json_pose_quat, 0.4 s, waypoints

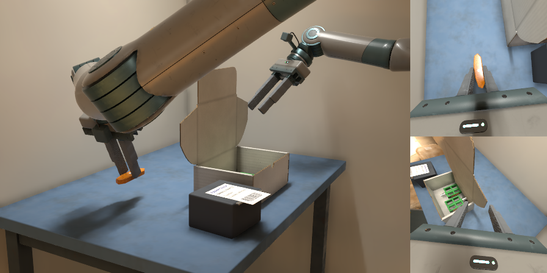R 754 34 192, 5 71 -71, 100 -7 0, 62. L 642 447 82, 30 -36 -88, -78 -63 -1, 26. Base. Camera -422 738 412, 89 -41 -22, -42 -91 0
{"right": {"position": [0.754, 0.034, 0.192], "rotation": [0.262, -0.675, -0.630, -0.280], "gripper": 0.062}, "left": {"position": [0.642, 0.447, 0.082], "rotation": [0.098, 0.875, -0.420, 0.220], "gripper": 0.026}, "base": [0.000, 0.000, 0.000]}

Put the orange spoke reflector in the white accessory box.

{"right": {"position": [0.755, 0.033, 0.192]}, "left": {"position": [0.509, 0.367, 0.117], "rotation": [0.109, 0.870, -0.428, 0.219], "gripper": 0.016}}
